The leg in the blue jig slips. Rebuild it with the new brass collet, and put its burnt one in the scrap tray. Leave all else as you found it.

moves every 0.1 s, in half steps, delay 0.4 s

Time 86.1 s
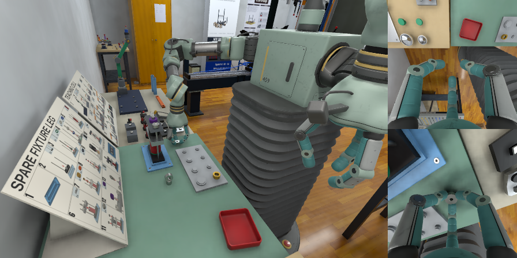C530 R487620428500600500562500579021t500480646i515508646m484509646e481532492 L559549308500600501421500561036t500526646i522487647m478487647e623504282

Ri504502500m499501500
R501494501i503502500m499502500
R501476501t500499500m498502500
R503454503m499501501
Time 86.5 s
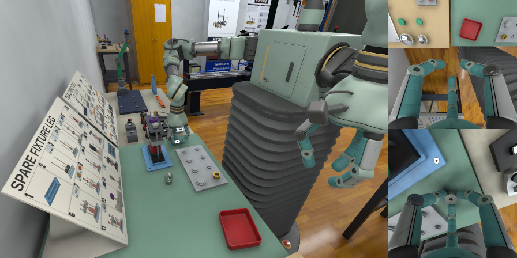C530 R487620428500600500562500579027t500477646i518510646m481510646e481532492 L559549308500600501421500561036t500526646i522487647m478487647e623504282

R503430503
R501414501e501442510 Le497498500
R500400503e503430511
R501390501500504500500
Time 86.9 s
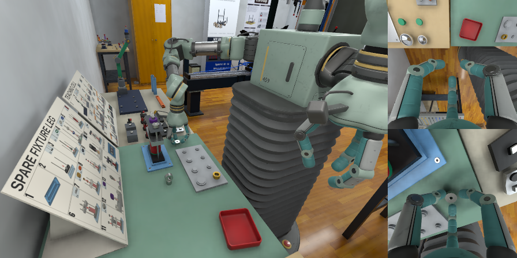C530 R487617428500600500562500579031t500476646i521511646m480512646e481530492 L559549308500600501421500561036t500526646i522487647m478487647e623504282

R499384496500516500500
R496384487500532500500
R486388471500564500500
R481396457499596499500
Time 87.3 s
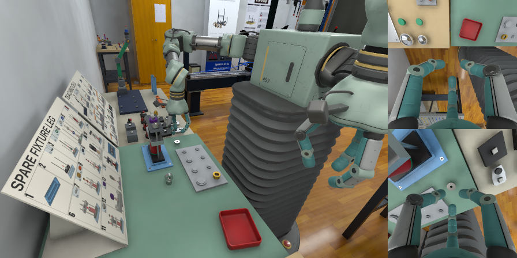C530 R487600428500600500562500578031t500476646i521511646m480512647e481518494 L559549308500600501421500561036t500526646i522487647m478487647e623504282

R476416446499618499500
R476436443500628497500
R474454441501632499500
R474464441500632500500e493494438
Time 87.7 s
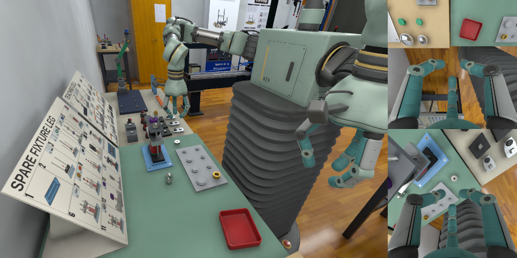C530 R485580423499600499585501552031t500476646i521511646m480512647e482508493 L559549309500600501421500561036t500526646i522487647m478487647e623504282

R474470441500632500500
R474472441500632500500
R474474441500634500500
R473476443500634500500
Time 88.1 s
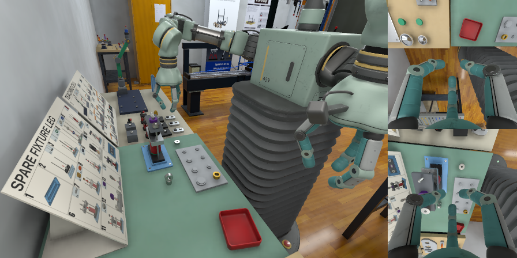C530 R480571412500600500597500474031t500476646i521511646m480512647e481506483 L559549308500600501421500561036t500526646i522487647m478487647e623504282

R473484443499632501500
R476494446499626501500
R484522460499592501500
R491548479500554500500
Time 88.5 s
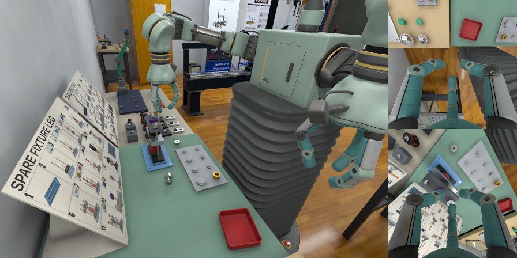C530 R475566401500600500546500411031t500476646i521511646m480512647e480507472 L559549308500600501421500561036t500526646i522487647m478487647e623504282

R497558494501522501500
R500552500506508503500
R501538501510502504500
R501528501511500506500
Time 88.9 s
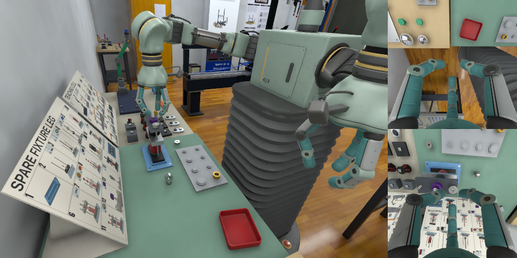C530 R471569393500600500486500401031t500476646i521511646m480512647e479512463 L559549308500600501421500561036t500526646i522487647m478487647e623504282

R501514501508498506500
hold
R501498504501500501500
R501498504
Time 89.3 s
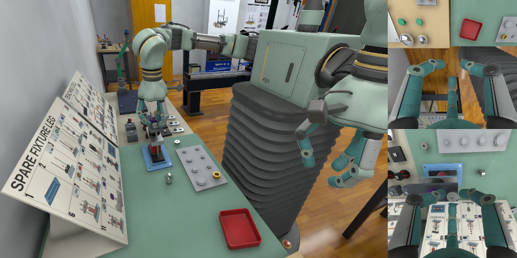C530 R471578393498600505483505402031t500476646i521511646m480512647e479515460 L559549309500600501421500561036t500526646i522487647m478487647e623504282

hold
hold
hold
hold
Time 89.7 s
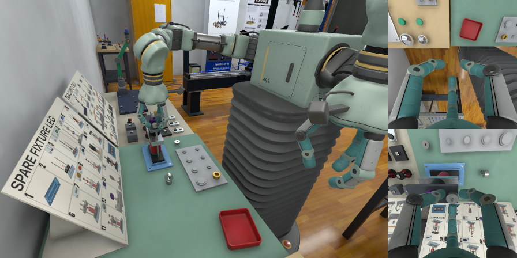C530 R471578393497600507483506402031t500476646i521511646m480512647e479515459 L559549308500600501421500561036t500526646i522487647m478487647e623504282

Rt500504500i496498500m504498500
Rt500505500m505497500
Rt500505500i496498500m505497500
Rt500505500i496498500m504497500
Rt500502499i497499499m504498498
Rt500505497i493496496m509495495
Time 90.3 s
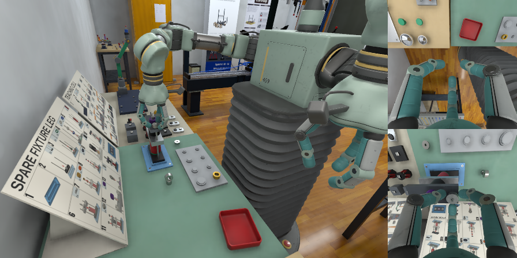C530 R471579393497600507483506402025t500479646i518510647m482510647e479515459 L559549308500600501421500561036t500526646i522487647m478487647e623504282

Rt500508495i489493493m513493492
Ri489494494
R503496503500498500500m512493494
R504496501500488497500t500508497
R506496503500476497500
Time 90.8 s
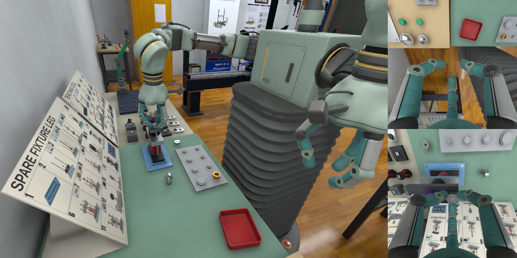C530 R471579393497600507483506402019t500482646i516509646m485509646e479515459 L559549308500600501421500561036t500526646i522487647m478487647e623504282

R504496501500466497500i490494495
R503496503500458497500
R503496503501452496500
R503498503501448496500i491493495m513495494
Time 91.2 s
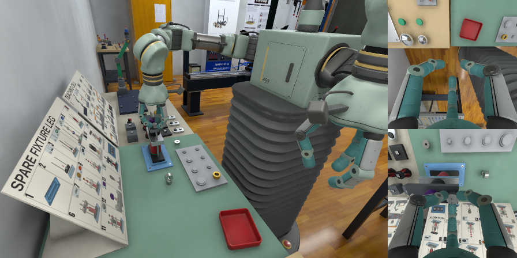C530 R471579393497600507489507401019t500482646i515509646m484508646e479515459 L559549308500600501421500561036t500526646i522487647m478487647e623504282

R503498503501442496500
R503496503501436496500
R503496503501426496500t500509496i490493494m514494493
R503498503503416494500t500510495i488492493m515493492
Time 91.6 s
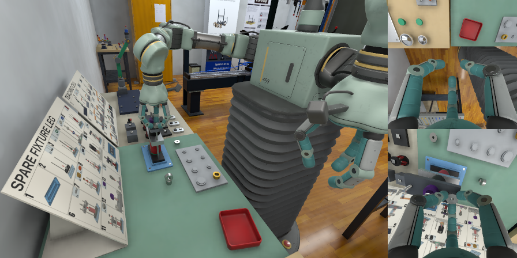C530 R471579393497600507517507402019t500482646i515509646m484508646e479514459 L559549308500600501421500561036t500526646i522487647m478487647e623504282

R503498503504400493500t500508496i491493495m512495494
R503496503503386492500
R503496503503376492500t500510496i489493494m514494493
R501496504503374492500t500511495i487492492m515493492
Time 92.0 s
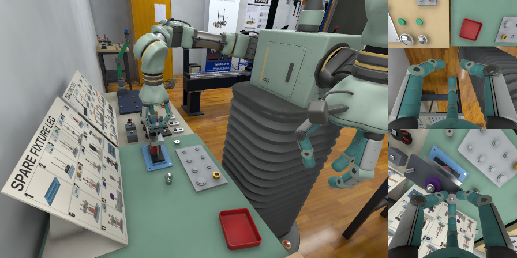C530 R471579393497600507558507419019t500482646i515509646m485508646e480511459 L559549308500600501421500561036t500526646i522487647m478487647e623504282

R501496504503372492500t500513494i485491491m516492491
R503496503504374490500
R503496503504372490500
R503496503504372490500
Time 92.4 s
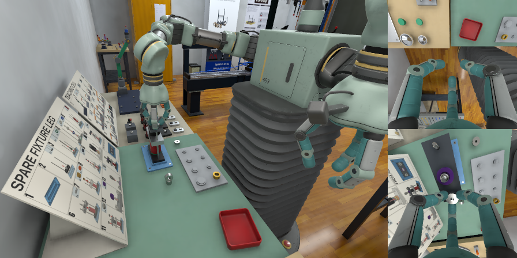C530 R471579393497600507598505480019t500482646i516508646m485508646e480508458 L559549308500600501421500561036t500526646i522487647m478487647e623504282

R503496503503372492500
R501496504503374492500
R503496503503374492500
R501496504504372490500t500507497i489493494m511495495
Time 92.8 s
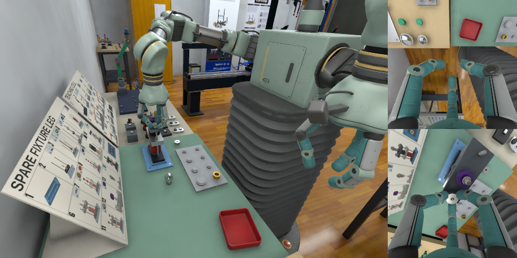C530 R471579393497600507583498556018t500483645i516508646m486508646e481505457 L559549308500600501421500561036t500526646i522487647m478487647e623504282

R503496503504372490500t500508496i488492493m513494494
R501496501503372492500t500510496i485491492m514493493
R501496501503372492500t500511495i484490490m516491491
R501496501503372492500
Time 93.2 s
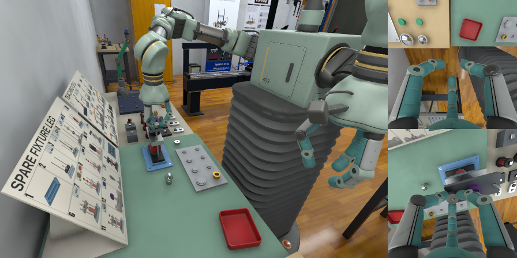C530 R471579393497600507519494598018t500483645i516509646m486509646e482502457 L559549308500600501421500561036t500526646i522487647m478487647e623504282

R501496504503372492500i484489490
R501496501503374492500m517491491
R501496501503374492500
R501496501504372490500
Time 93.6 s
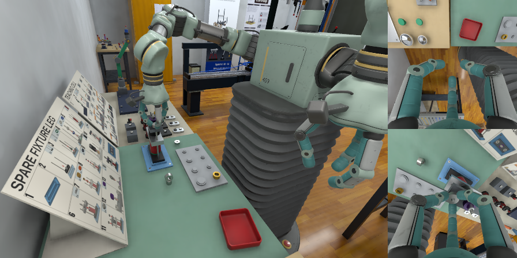C530 R471579393497600507443493582018t500484645i516509646m485509646e483500456 L559549309500600501421500561036t500526646i522487647m478487647e623504282

R501496501504372490500
R501496501503380492500
R501496501501416496500t500509496i487490492m517493491
Rt500510495i485489491m518492489
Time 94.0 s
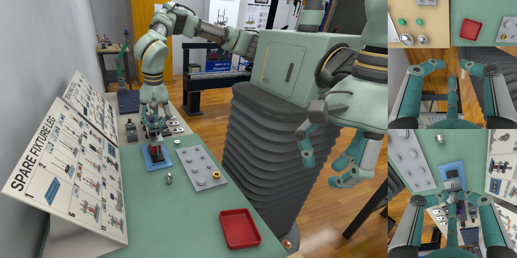C530 R471579393497600507401496516018t500484645i515509646m485509647e483499456 L559549308500600501421500561036t500526646i522487647m478487647e623504282

R504496501500488500500
Rm518492490
hold
R504496501500504500500t500508497i489492494m514494493
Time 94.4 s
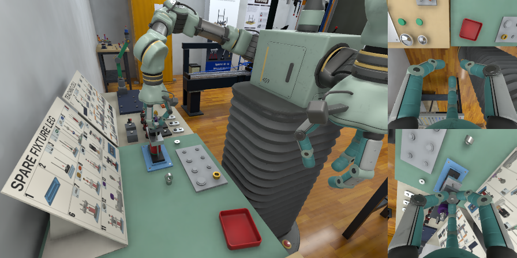C530 R471579393497600507408500461018t500483645i515509645m485509647e483498455 L559549308500600501421500561036t500526646i522487647m478487647e623504282

R504494501500516500500t500503499i496497498m505498498
R504492501500536503500t500499500i501500500m499500500
R504488501497574506500t500498500i502501500m498501500
R504482501497608508500
R503480503496630510500
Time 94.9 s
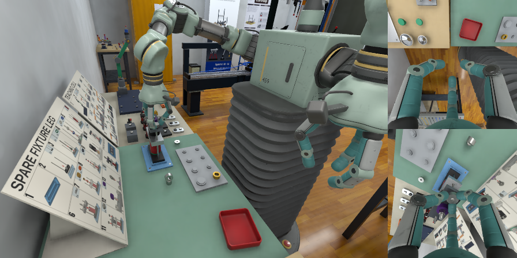C530 R471578393497600507408500461019t500483645i515509645m485509647e483497455 L559549308500600501421500561036t500526646i522487647m478487647e623504282

R500482503496636510500m499501500
R498488504496638510500t500499501i501501501
R500494503496638510500t500498501m499501500
R503498503496638510500i501501501
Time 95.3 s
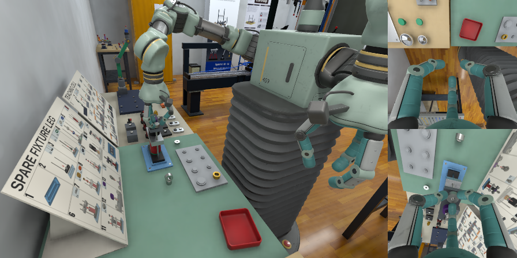C530 R471576393497600507400496508023t500481646i517510646m483510647e484497455 L559549308500600501421500561036t500526646i522487647m478487647e623504282

R503498503496636510500
R501498504496636510500t500499500i501500500
R501496504496636510500
R501498504496638510500
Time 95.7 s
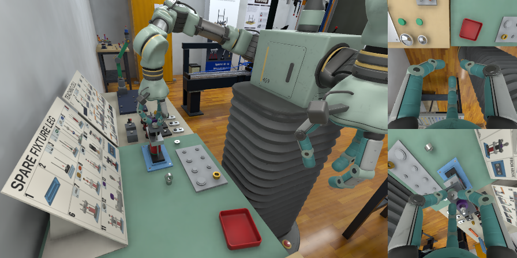C530 R471575393497600507441493581026t500479646i518511646m482511647e483498456 L559549308500600501421500561036t500526646i522487647m478487647e623504282

R501498501496638510500
R501498501496638510500
R501496501496638510500
R501498504496636510500
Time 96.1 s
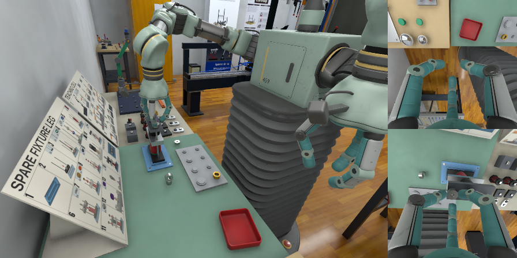C530 R471575393497600507523494597027t500478647i519511647m481511647e483500457 L559549308500600501421500561036t500526646i522487647m478487647e623504282

R503498503497636508500
R501498504497636508500
R501498501496638510500
R501498501497638511500
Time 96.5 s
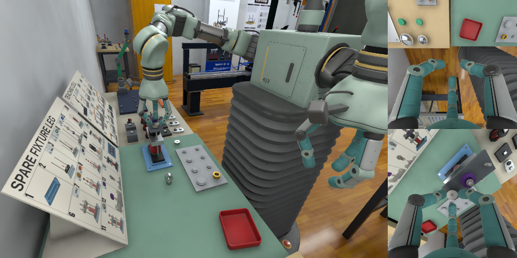C530 R471575393497600507589499546027t500478647i519511647m481511647e482502458 L559549308500600501421500561036t500526646i522487647m478487647e623504282

R503500503496638510500
R501502504496638510500
R501510504496638510500
R501516504497636508500
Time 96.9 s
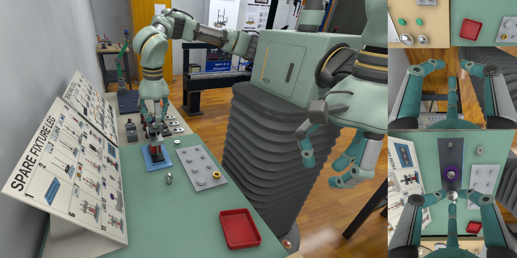C530 R471575393497600507593505464027t500478647i519511647m481511647e481505458 L559549308500600501421500561036t500526646i522487647m478487647e623504282

R501516501497628508500
R500512503498590507500
hold
R503500503499512501500
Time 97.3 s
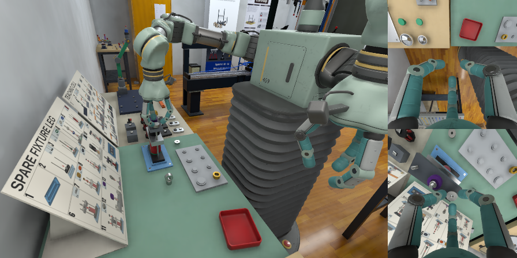C530 R471576393497600507533508406027t500478647i519511647m481511647e480510458 L559549308500600501421500561036t500526646i522487647m478487647e623504282

hold
hold
Rt500504500i496498500m504497500
Rt500505500m505497500
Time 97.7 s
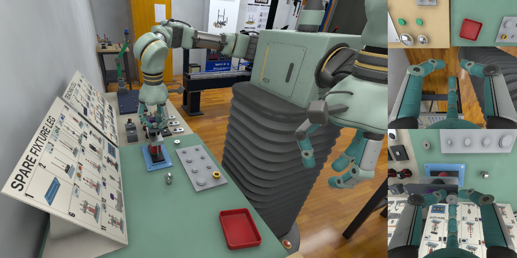C530 R471578393497600508483507402027t500478647i519511647m481511647e480513458 L559549308500600501421500561036t500526646i522487647m478487647e623504282

Rt500505500i496498500m502499500
Rt500502498i497498498m505497497
Rt500505497i493496496m509494495
Rt500506497i493496496m510494495
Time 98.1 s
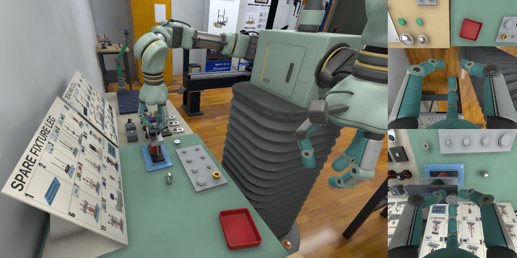C530 R471578393497600507483507402024t500480647i517510647m483510647e480513459 L559549308500600501421500561036t500526646i522487647m478487647e623504282

R503496503500492500500t500507497i492495496m511493495
R501496504500456497500t500508496i490495495m512492493
R501496504503412494500
R500496503503382492500
R501496501504372490500i491494495m512493494
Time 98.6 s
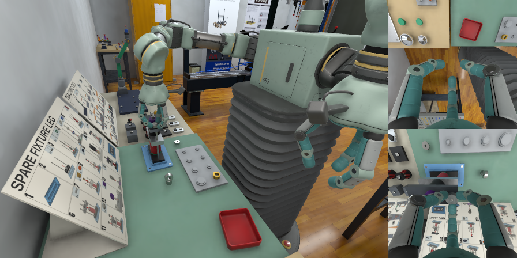C530 R471579393497600507483507402019t500482646i515508646m484509647e480513459 L559549308500600501421500561036t500526646i522487647m478487647e623504282

R500496503504370490500t500510496i489493494m514493493
R501494501503370492500t500511495i488492493m515492492
R501496501503370492500t500513494i486492492m516491491
R501496501503370492500
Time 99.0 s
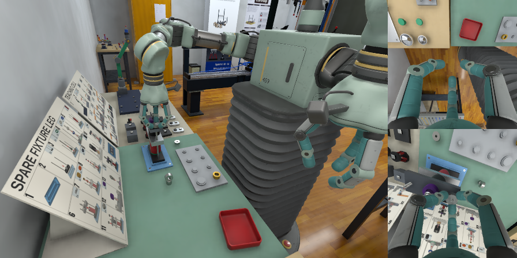C530 R471579393497600507536508407019t500482646i514508646m484508646e480510458 L559549308500600501421500561036t500526646i522487647m478487647e623504282

R501494501504370490500
R501494501504370490500i485492491
R501494501504370490500
R503496500503370492500
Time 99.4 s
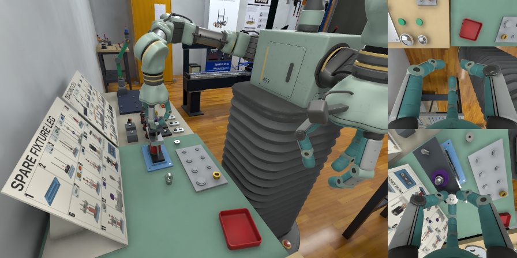C530 R471579393497600507592506462018t500482646i515508646m485509646e481506458 L559549308500600501421500561036t500526646i522487647m478487647e623504282

R504496501503370492500
R504494501504370490500
R504494501504370490500
R504496501504370490500
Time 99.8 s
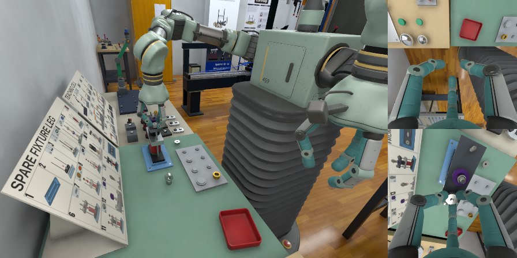C530 R471578393497600507591500541018t500483646i515508646m486509646e482503457 L559549308500600501421500561036t500526646i522487647m478487647e623504282

R504496501503370489500t500511495i485490491m514489492
R504494501504368490500
R504494501504368490500
R503496503503370492500m515488490
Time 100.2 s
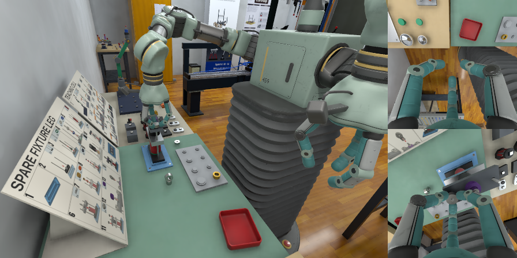C530 R471578393497600507533494594018t500483645i515509646m486510646e482501456 L559549308500600501421500561036t500526646i522487647m478487647e623504282

R503496503504370490500
R503496503504370490500
R503496503504370490500
R503496503503370492500
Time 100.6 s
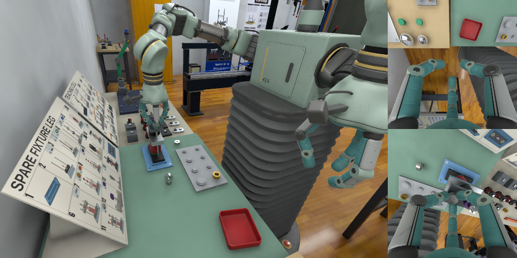C530 R471578393497600507454492588018t500484645i515509646m485510647e483499456 L559549308500600501421500561036t500526646i522487647m478487647e623504282

R503496503503370492500
R501494504503378492500
R501496504503416494500
R501496504501458496500
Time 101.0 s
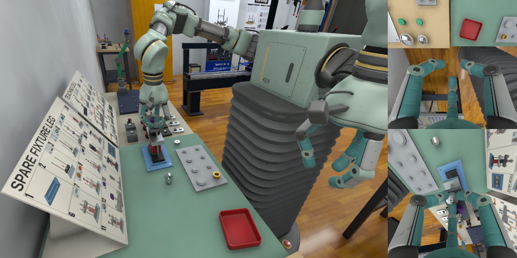C530 R471578393497600507404495527018t500483645i514509645m484509647e483498455 L559549308500600501421500561036t500526646i522487647m478487647e623504282

R501496504501488499500
Rt500507497i492492495m512493493
Ri491492495m513492493
R501494504500504500500t500507497i492494495m511494494
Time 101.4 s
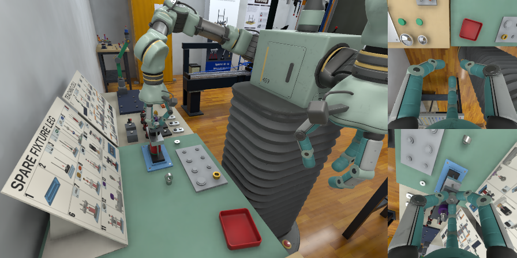C530 R471578392497600507407500463018t500483645i514509645m484509647e484497455 L559549308500600501421500561036t500526646i522487647m478487647e623504282

R501494504500516503500t500503499i497498499m503498499
R501492504499536504500t500499500i500501500m499500500
R504486504498572507500t500498500i501501500m498500500
R504482504497606508500m498500499
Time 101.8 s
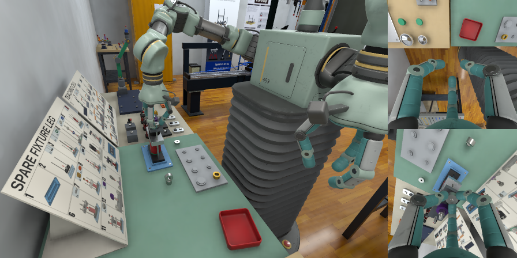C530 R471578393497600507408500460019t500482646i514508646m484509647e484497455 L559549308500600501421500561036t500526646i522487647m478487647e623504282

R503480503496628510500
R500484503496636510500m499500500
R500488503496636510500t500499500i502501500m499501500
R501494501496638510500t500498500
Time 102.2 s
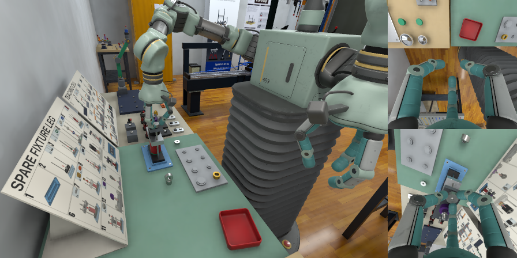C530 R471577393497600507401498489023t500481646i516510646m483510647e484496455 L559549308500600501421500561036t500526646i522487647m478487647e623504282

R503496503496636510500
R503498503496638510500t500499501i502501501
R501498504496636510500
R501498504496638510500
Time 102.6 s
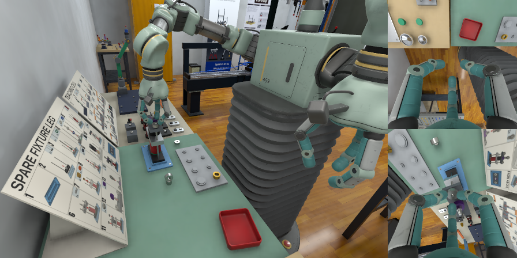C530 R471575393497600508425493566024t500480646i517510646m482510646e484496456 L559549308500600501421500561036t500526646i522487647m478487647e623504282

R500498503494638511500
R501498501496638510500
R503498503496636510500
R503498503496636510500
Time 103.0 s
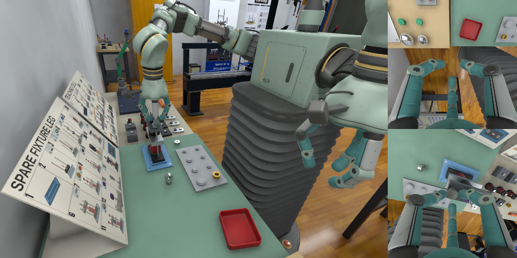C530 R471575393497600507502493600027t500478647i519511647m481511646e483498457 L559549308500600501421500561036t500526646i522487647m478487647e623504282

R503498503497636511500
R501498501496638510500
R500498503496638510500
R500498503496638510500
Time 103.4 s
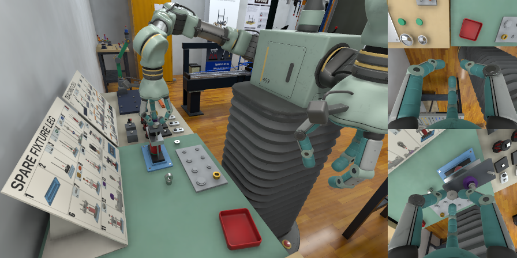C530 R471575393497600507577498564027t500478647i519511647m481511646e482500457 L559549308500600501421500561036t500526646i522487647m478487647e623504282

R501498504496636510500
R503498503496636510500
R503502503496638510500
R503510503496638510500
